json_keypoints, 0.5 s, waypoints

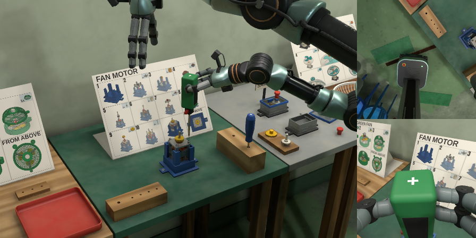R 593 -337 315, 90 -15 -40, -17 -98 -2, 36, tips 0 -28 129, 12 25 130, -12 25 130. L 625 -10 548, -2 1 -100, 5 -100 -1, 126, tips 0 75 145, 12 -74 147, -12 -74 147. Base. Camera 287 998 964, 22 -84 -49, -97 -25 1
{"right": {"points": [484.2, -319.1, 362.9, 597.6, -309.6, 315.5, 588.0, -364.8, 314.6], "thumb": [0.0, -28.4, 129.3], "index": [11.5, 24.6, 130.2], "middle": [-11.5, 24.8, 129.9]}, "left": {"points": [627.8, -10.7, 667.7, 628.2, -83.1, 547.3, 621.4, 62.9, 548.2], "thumb": [0.0, 75.1, 145.5], "index": [11.5, -74.0, 146.6], "middle": [-11.5, -74.0, 146.6]}, "base": [0.0, 0.0, 0.000]}

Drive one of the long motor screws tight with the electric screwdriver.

{"right": {"points": [483.5, -318.3, 355.8, 595.6, -315.9, 308.5, 588.6, -356.5, 307.7], "thumb": [0.0, -14.1, 122.9], "index": [11.5, 11.9, 125.1], "middle": [-11.5, 12.2, 125.1]}, "left": {"points": [627.6, -9.7, 667.7, 627.4, -82.1, 547.2, 620.5, 63.9, 548.2], "thumb": [0.0, 75.1, 145.4], "index": [11.5, -74.1, 146.5], "middle": [-11.5, -74.1, 146.5]}, "base": [-0.2, 0.1, 0.000]}
